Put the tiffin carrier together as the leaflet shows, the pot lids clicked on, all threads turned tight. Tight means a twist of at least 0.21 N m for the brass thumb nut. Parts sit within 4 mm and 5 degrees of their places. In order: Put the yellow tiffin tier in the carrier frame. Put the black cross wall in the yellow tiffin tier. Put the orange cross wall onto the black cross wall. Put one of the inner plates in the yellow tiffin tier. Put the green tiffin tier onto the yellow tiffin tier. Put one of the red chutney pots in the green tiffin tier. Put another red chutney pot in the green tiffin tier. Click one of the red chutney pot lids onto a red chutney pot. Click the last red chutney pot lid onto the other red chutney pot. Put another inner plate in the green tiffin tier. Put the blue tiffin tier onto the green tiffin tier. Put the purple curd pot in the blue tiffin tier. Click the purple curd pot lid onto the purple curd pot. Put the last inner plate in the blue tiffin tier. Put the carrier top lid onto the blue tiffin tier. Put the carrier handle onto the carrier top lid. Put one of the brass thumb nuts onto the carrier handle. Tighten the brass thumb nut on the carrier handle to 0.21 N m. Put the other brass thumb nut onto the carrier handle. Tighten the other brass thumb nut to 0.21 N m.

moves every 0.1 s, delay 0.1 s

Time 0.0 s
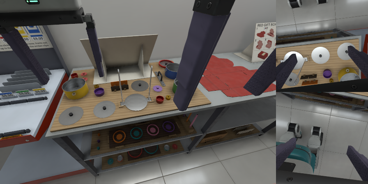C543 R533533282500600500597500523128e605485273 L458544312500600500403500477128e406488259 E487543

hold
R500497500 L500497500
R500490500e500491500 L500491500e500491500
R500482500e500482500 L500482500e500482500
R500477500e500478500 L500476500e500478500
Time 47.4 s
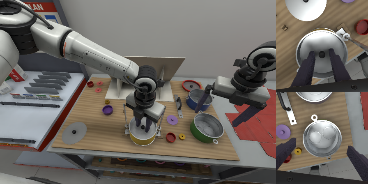C545 R579600313500600500589500455128e618511252 L506615311500600500583500444036e438516313 E513545

hold
R500501500500507500500 L500494500
R500502500500519500500 L500483500
R500503500500528500500e501505501 L500469500e494482494
R500503500500532500500 L500457500e492476491
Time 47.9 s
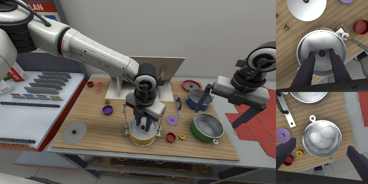C545 R579600313500600500582500443128e618510253 L506612310500600500583500444036e437514312 E513545

R500503500500532500500 L499449501500501500500
R499502500500532500500 L496446501500503500500
R500502500500532500500 L490447502500504500500
R500502500500532500500e501502500 L483449504499504500500
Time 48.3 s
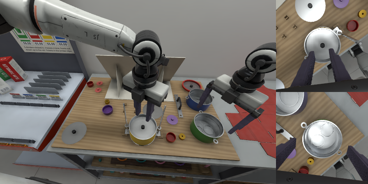C545 R578601313500600500547500412128e618511253 L505591311500600501581500442036e432504308 E513545

R500502500500532500500e502506501 L474456506499505501500
R500502500500532500500 L464465509500505501500
R500502500500532500500 L455477511500506501500
R499502500500532499500 L449489513500506500500
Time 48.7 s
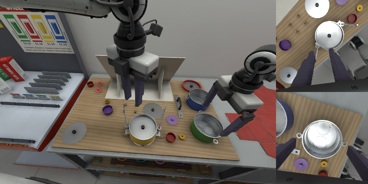C545 R578602313500600500500500400128e618512253 L494571313500600500577500436036e419499302 E513545

R499502500500532499500 L447500513500506500500e455513484
R500502500500531500500 L447507513500507501500e458515483
R500502500501531500500e503506499 L448511512500507501500e461519482
R500502501501532500500 L449513513500507501500e464521481
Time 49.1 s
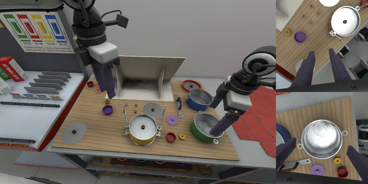C545 R578603312500600500453500412128e618511254 L471570319501600500570500429036e399504295 E513545

R500503500500532500500 L449514513500507501500e467522480
R500502500500532500500 L448513513500507501500e469522478
R500502500500532500500 L448513512500507501500e472521477
R500502500500532500500 L449513513500508501500
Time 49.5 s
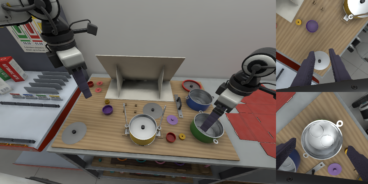C545 R578604313500600500417500444128e618512254 L449575325501600500562500422036e384514286 E513545

R500503500500532500500e503507500 L449514513500508501500
R500504500500531500500 L448514513500507500500
R501503500500524500500 L448513513500507500500
R500501500500511500500 L448513513501507501500
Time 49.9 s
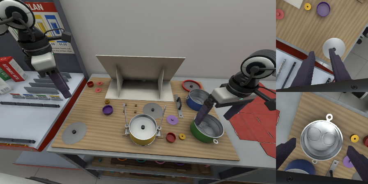C545 R578605313500600500401500488128e619514254 L426582330501600500553499415036e374523276 E513545

R499500500500503500500 L449513513501507501500
L449513513500507501500
L449513513500507501500
L448513513501506501500
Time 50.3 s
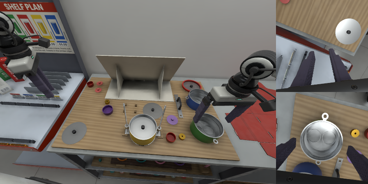C545 R578606313500600500400500499128e618514254 L403587336501600500544499410036e370529269 E513545

L448513513501506501500
L449513513500506501500
L449513513500505501500
L449513514501504501500e504497508
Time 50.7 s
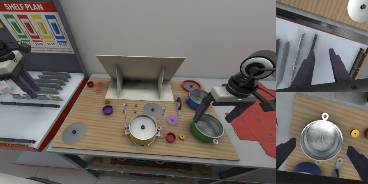C545 R578606313500600500400500499128e619514254 L381593341501600499536499407036e369532268 E513545

L456512512501504501500e505494511
L469511509
L483508506501501501500
L494504503
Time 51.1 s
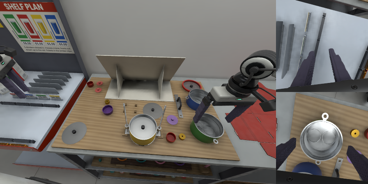C545 R578605313500600500400500499128e619514254 L362599346501600499531499405036e371530271 E513545

L499500502
hold
hold
hold
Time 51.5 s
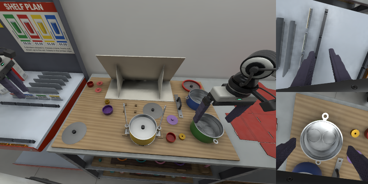C545 R578605313500600500400500499128e618514254 L360600346500600500531500405036e371530272 E513545

R501508500
R501516500
R501518500
R501515500
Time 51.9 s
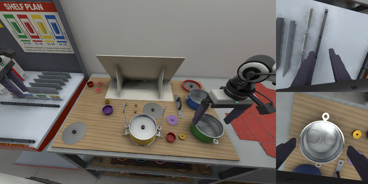C545 R579611313500600500400500499128e618516255 L360600347500600500531500405036e371530272 E513545

R500513500
R500513500
R500512500
R500511500
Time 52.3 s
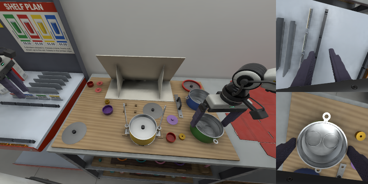C545 R579616313500600500400500499128e618518256 L360600347500600500531500405036e371530272 E513545

R500507500
R500502500
hold
hold
R500500500500500500482
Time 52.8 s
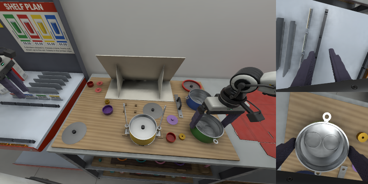C545 R579618313500600500400500499128e618520257 L360600347500600500531500405036e371530272 E513545

hold
hold
hold
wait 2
R500495500
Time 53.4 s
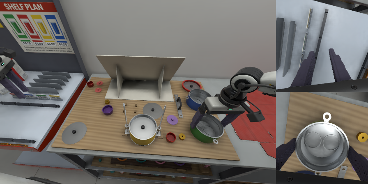C545 R579618313500600500400500499122e618520257 L360600347500600500531500405036e371530272 E513545

R500487500
R499473500501499500500
R499459500501497500500
R498451500500493500500e499479491
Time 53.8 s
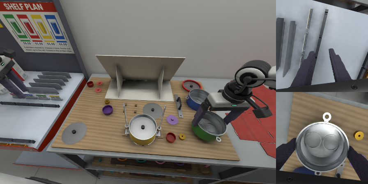C545 R578610312500600500400500498122e619517255 L360600346500600500531500405036e371530272 E513545

R494447500499488500500e496477493
R488447500499484500500
R482449499500481500500
R476452499500478500500
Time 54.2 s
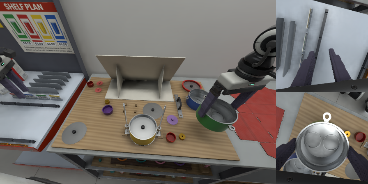C545 R575587312500600500402500478122e618509252 L360600347500600500531500405036e371530272 E513545

R469456499500476500500
R463462499500475500500
R458468499500475500500e476482514
R453473499500474500500
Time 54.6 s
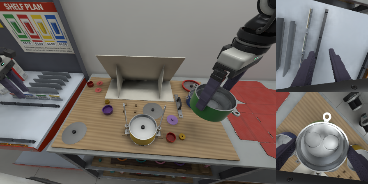C545 R561569312500600500417500444122e612501255 L360600347500600500531500405036e371530272 E513545

R450479499500474500500
R449483498500474500500
R448486498500475500500
R447488498500476500500
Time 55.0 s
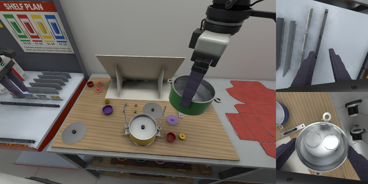C545 R539560311501600500446500416122e599496263 L360599347500600500531500405036e371530272 E513545

R447488499500477501500e462494517
R447491499500478501500e461495515
R448497498501480500500e460499515
R458513498501484500500e469506514
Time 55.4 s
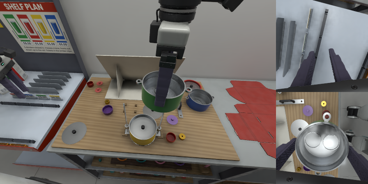C545 R515556311501600500477500403122e581494271 L360600347500600500531500405036e371530272 E513545

R475533500500489501500e485514513
R490542500500493501500e496517511
R498535500e501514508
R500521500e502509504
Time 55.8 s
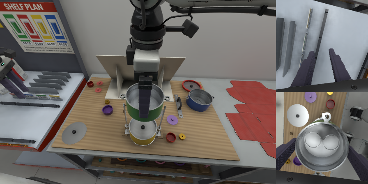C545 R505570310501600501493501400122e573498277 L360600346500600500531500405036e371530272 E513545

R500508500e501504502
R501502500
hold
hold
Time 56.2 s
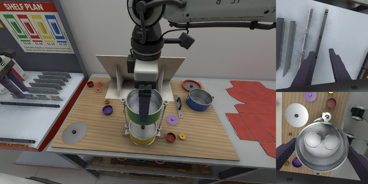C545 R506574311500600501493501400122e573501278 L360600347500600500531500405036e371530272 E513545

R500503499
R501507499500501499500
R501509500
R500509500
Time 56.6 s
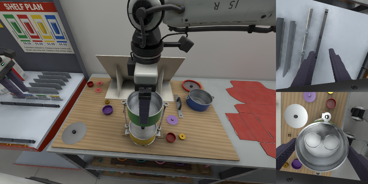C545 R506576310501600501492501400122e573501279 L360600347500600500531500405036e371530272 E513545

R499510500
R500513500
R500522500
R500531500
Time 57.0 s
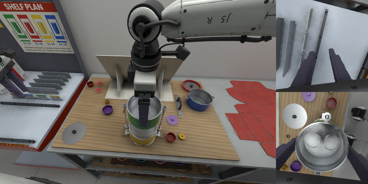C545 R506582310501600501492501400122e573504280 L360600347500600500531500405036e371530272 E513545

R500535500
R500535499e498514506
R500526499e498510504
R500516500e497507503
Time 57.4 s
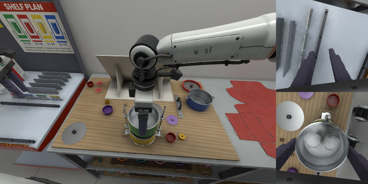C545 R506597310501600501492501400122e572510283 L360600347500600500531500405036e371530272 E513545

R500511500e499505502
R500508501e500503501
R500504500
hold
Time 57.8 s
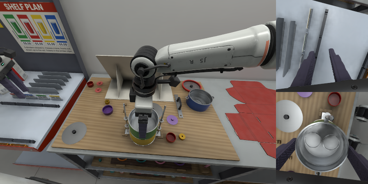C545 R506602310501600501492501400122e572513284 L360600347500600500531500405036e371530272 E513545

R500500500500500500500
R500500500
R500501500500500500510
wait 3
R500498500
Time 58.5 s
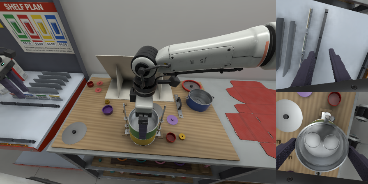C545 R506602310501600500492500400128e572513284 L360600347500600500531500405036e371530272 E513545

R500488500
R502478499500499500500
R515472497500494500500
R529474494500489500500
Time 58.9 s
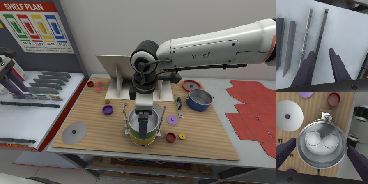C545 R506597310501600501492501400128e573511283 L360600347500600500531500405036e371530272 E513545

R541488492500486500500
R548506491499483500500
R549520490499482500500
R544529491499482500500e536514485
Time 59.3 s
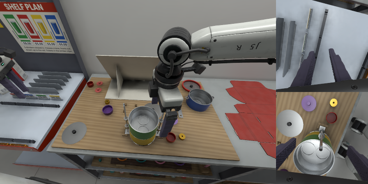C545 R522592307500600501513501401128e589509277 L360600347500600500531500405036e371530272 E513545

R533538493499483500500
R522544496500485499500
R512540498500490499500
R504529499500494500500
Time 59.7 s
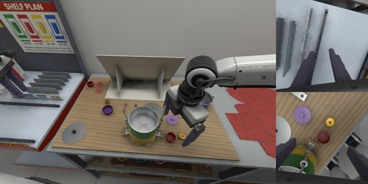C545 R537608304500600500538500407128e602517272 L360599347500600500531500405036e371530272 E513545

R501515500
hold
hold
hold
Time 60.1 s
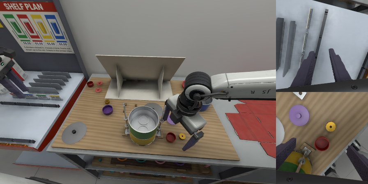C545 R539616304500600500543500410128e602522273 L360599347500600500531500405036e371530272 E513545

hold
R500507500500500500460
R500515499500500500460
R500517499500500500460
R500515500
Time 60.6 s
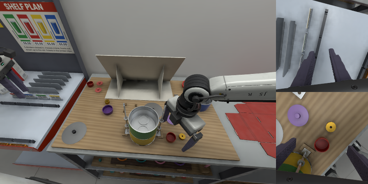C545 R539619303500600500543500410128e602523274 L360599347500600500531500405036e371530272 E513545

R500513500
R500511500500500500460
R500506500500500500470
R500502500
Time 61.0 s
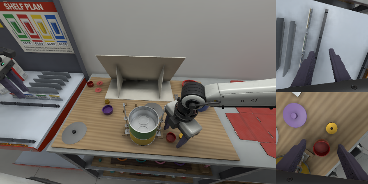C545 R539625303500600500543500410069e601527275 L360599347500600500531500405036e371530272 E513545

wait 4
R500500500500500500493
hold
hold
R500500500500500500493
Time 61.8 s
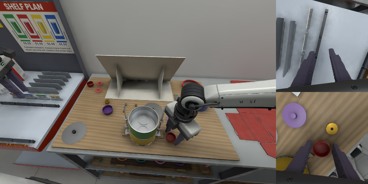C545 R539625303500600500543500410051e601527275 L360599347500600500531500405036e371530272 E513545

hold
R500500500500500500493
hold
R500500500500500500493
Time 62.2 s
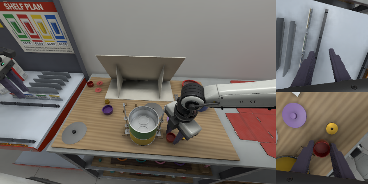C545 R539625303500600500543500410040e601527275 L360599347500600500531500405036e371530272 E513545

hold
R500500500500500500493
R500495500
R500486500
R500473500e501482496
R500460500
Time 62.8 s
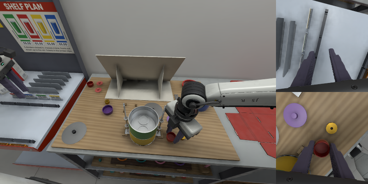C545 R539621303500600500543500410038e602523274 L360599347500600500531500405036e371530272 E513545

R500451500
R500447500
R500445500
R500445500
